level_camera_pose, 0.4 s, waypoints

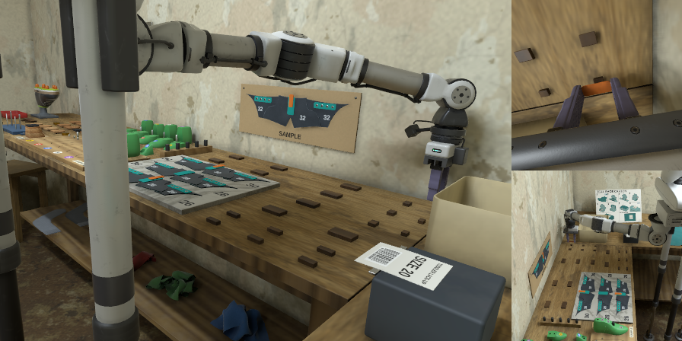R 427 234 810, 0 100 1, 67 -1 75, 39. Base. Camera 280, 1 24 97, 100 -6 0
R607559452500600501567499575039 B500500500

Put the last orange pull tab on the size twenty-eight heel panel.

R585552459500600500567500575029
